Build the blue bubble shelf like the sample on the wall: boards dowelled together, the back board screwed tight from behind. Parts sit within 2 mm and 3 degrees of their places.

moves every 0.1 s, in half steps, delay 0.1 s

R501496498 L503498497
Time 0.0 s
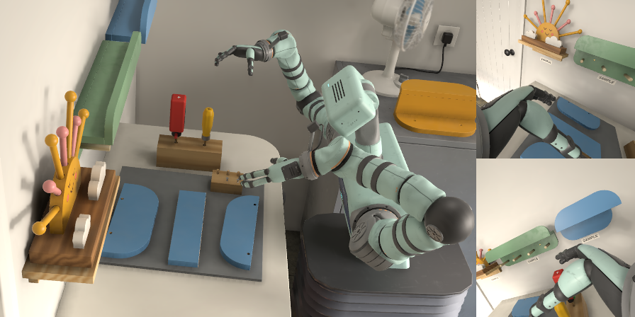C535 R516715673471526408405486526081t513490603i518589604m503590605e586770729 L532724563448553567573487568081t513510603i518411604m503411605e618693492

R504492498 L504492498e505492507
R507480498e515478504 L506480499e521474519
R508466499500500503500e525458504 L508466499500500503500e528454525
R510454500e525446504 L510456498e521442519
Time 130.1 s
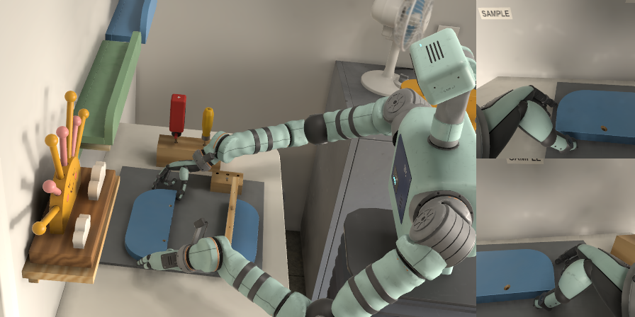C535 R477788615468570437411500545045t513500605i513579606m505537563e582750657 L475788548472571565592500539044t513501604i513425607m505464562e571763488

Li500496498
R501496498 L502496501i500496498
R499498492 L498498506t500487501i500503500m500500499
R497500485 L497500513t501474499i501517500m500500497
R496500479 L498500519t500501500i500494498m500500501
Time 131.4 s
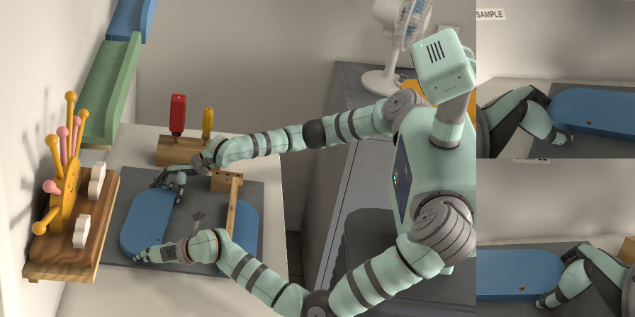C535 R476787611467571438412500547049t511501605i509587603m505537560e581752653 L473787553472572564591500541040t513491605i509413604m505463559e570763493

R504464485t501504500 L506464512i506509501
R505474484 L505474509i506512500m500500503
R504488485 Li507516501
Li507517502
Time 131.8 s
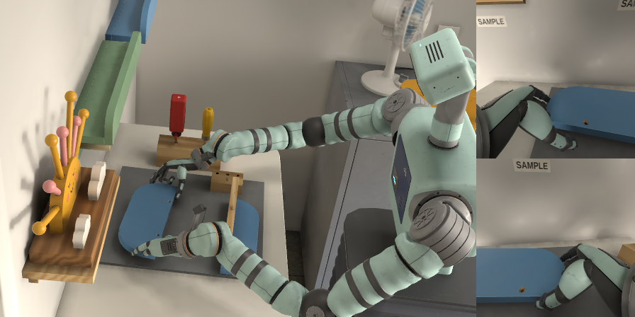C535 R476782610467571438412500547049t510500604i509586603m505537559e580751654 L473782553472571564591500541049t512500605i509412602m505464563e569762493

Rt504507501i504485503 L504496508i507516502m500500499
R502498488t505508501i504483503m500500499 L504498508i506517503
R503508490t505509502i504482503m500500498 L504508508t501498500i506518504
R504516488t505510502i504480503 L505516509t501498499i505519504
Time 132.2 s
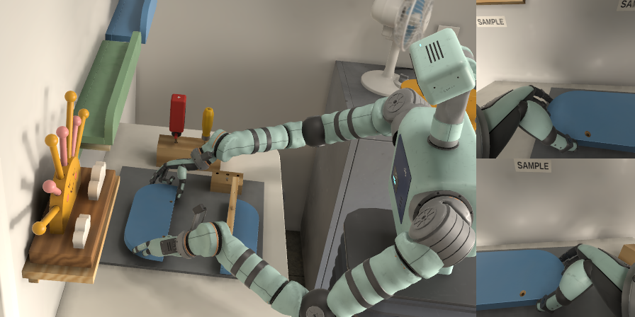C535 R476783610467571438411500546049t508499604i510585604m505537559e581751654 L473783553472571564591500541050t512502605i512416602m505464563e569762493

R503518487t506511501i504479502m500500498 L505516509i505520504
R502516488t506513501i504478502 L507514508i505521503e495496496
R504510495t505514501i504477502 L507512501t501497500
R504506501t503516501i504476502 L508510493i504522502
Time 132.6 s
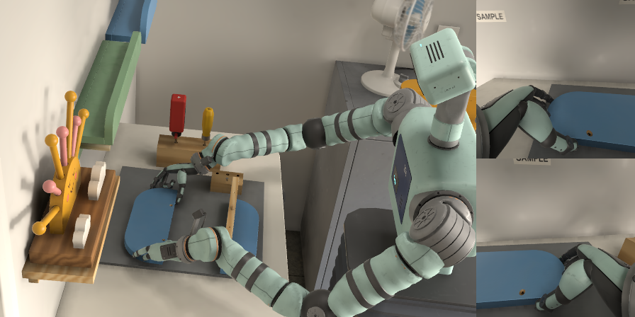C535 R476787611468571437411500546049t511499604i510584604m505537557e581752653 L473787553471571564591500541048t513501604i514417604m505464563e570763492

R503504505t501517501i504476502 L506506492i502522502
R503504505t500519500i503476501m500500499 L505504494i502520501
R503502497t499520500i502477501 L503502503t499497501i500518501
R500500487 L501502511t499495501i500515500
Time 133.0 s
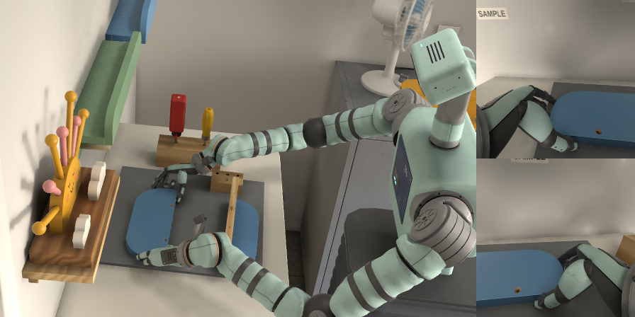C535 R476788612468571437411500546046t513500605i512580605m505537556e581752654 L474788551472571565592500540046t514503604i517425606m505464562e570763491

R499500482t500519500m500500499 L502500517i499514500
R501502480m500500498 L503502518t500493501i500513500
R501502480t502517500 L502502517t500493501i500513500
Rt503515501i503481502m500501498 Lt501493501i500514500
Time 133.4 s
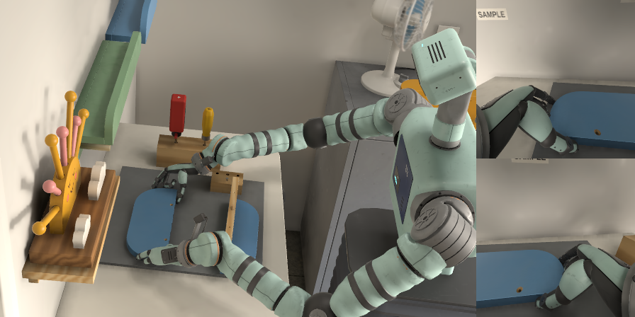C535 R477788612468571438411500546045t510502604i510582605m505537555e581752653 L474788552471571564592501540047t512503604i514423606m505464562e570763492

Rt503512501i503483502 Lt501492501i500514500
Rt503509501i503485502 Lt502492501
Rt503511501i504482502 Li501513501
R498502483t503516501i504478502 Lt503492501
R498500483t503517500i504476502 L503500512t503491501
R499492482 L503494512i502513501m499500501
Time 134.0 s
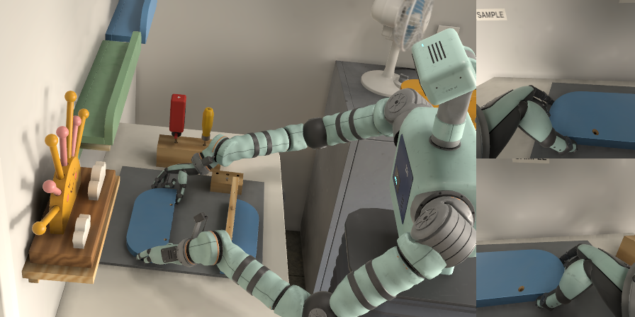C535 R477787611468571438411500546046t510502605i509583604m505538553e581752653 L474787552472571564592501540046t511502604i512422605m505464562e570763492

R501484483 L501484511t504492501
R501470486 L501470511t505492501
R503462487m500499501 L504462511
R506472487 L508472509t506493501i504516501m501500500
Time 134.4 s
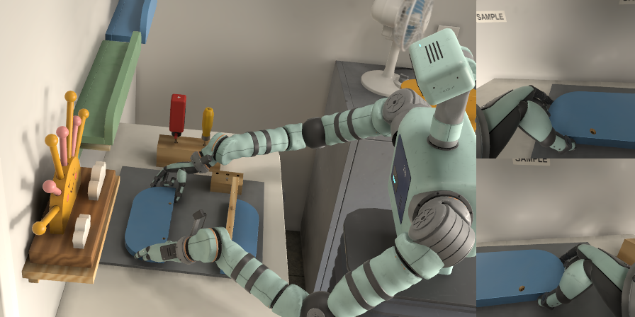C535 R476784611468571438411500546045t509504605i509584604m505538553e581751654 L473784552472571564592500540045t510500604i511420605m505464563e569762492

Rt505515500
Lt507494501
Li505517502
R503494487m500501499e493492499 L504492511i505518502
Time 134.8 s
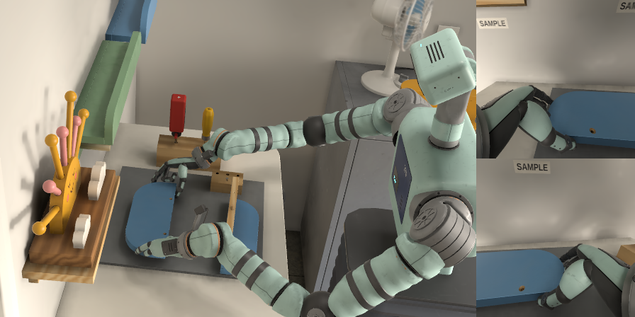C535 R476782611467571438411500546044t509504605i509584604m505537554e581751654 L474782552472571564592500540046t512500604i511419605m505464563e569762492

R510480485 L511480509
R520464485 L519464508i505519501
R531450484 L529450508502504501500i505520501
R542442483497500500500 L539440508502506501500t504494500
